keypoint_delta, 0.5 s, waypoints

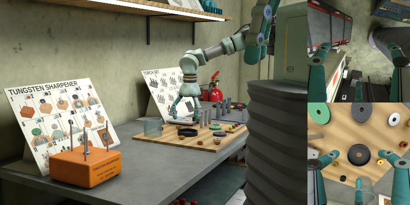R 154 304 1511, 0 100 0, -54 0 -84, 104, tips 0 -60 146, 52 30 146, -52 30 146. L 180 10 477, 0 100 0, -17 0 99, 142, tips 0 82 147, 71 -41 147, -71 -41 147. Base. Camera 397, 0 16 99, 100 0 0

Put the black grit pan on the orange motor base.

R493565499498499496503500504t500500500i500499500m500499500 L500500500499500500499500500 B500500500
